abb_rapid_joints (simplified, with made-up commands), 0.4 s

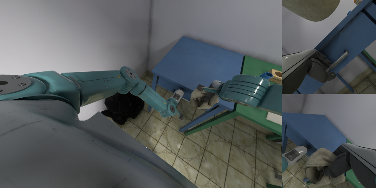R joints 107 29 -109 114 -130 73 -85, 530 -88 208, 0 0 -100, 100 0 0, 9, tips 18 25 126, 20 49 125, 4 49 125. L joints 69 6 -115 71 -16 -72 121, 601 18 25, 57 0 -82, -82 0 -57, 13, tips 15 -32 124, 21 -62 125, 4 -58 125. Torso joints 226. Base. Camera 160 39 606, 44 30 -85, 57 -82 0
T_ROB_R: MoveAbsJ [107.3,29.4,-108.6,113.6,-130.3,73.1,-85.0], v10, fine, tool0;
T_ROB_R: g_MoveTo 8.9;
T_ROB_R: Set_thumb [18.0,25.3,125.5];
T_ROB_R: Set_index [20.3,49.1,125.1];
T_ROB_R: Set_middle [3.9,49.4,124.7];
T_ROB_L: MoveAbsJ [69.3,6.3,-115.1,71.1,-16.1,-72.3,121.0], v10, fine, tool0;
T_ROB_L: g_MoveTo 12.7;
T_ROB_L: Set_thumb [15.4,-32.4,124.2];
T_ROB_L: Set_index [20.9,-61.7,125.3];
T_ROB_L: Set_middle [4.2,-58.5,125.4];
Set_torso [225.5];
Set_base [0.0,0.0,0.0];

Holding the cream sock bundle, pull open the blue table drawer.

T_ROB_R: MoveAbsJ [107.4,29.4,-108.6,113.6,-130.3,73.0,-85.1], v10, fine, tool0;
T_ROB_R: g_MoveTo 0.0;
T_ROB_R: Set_thumb [16.1,45.3,120.3];
T_ROB_R: Set_index [19.6,37.8,120.5];
T_ROB_R: Set_middle [4.3,46.3,123.5];
T_ROB_L: MoveAbsJ [68.9,7.3,-115.1,74.3,-16.7,-74.7,120.5], v40, fine, tool0;
T_ROB_L: g_MoveTo 0.1;
T_ROB_L: Set_thumb [15.4,-38.5,124.3];
T_ROB_L: Set_index [20.9,-53.8,125.4];
T_ROB_L: Set_middle [4.2,-50.6,125.5];
Set_base [-0.1,0.0,0.0];
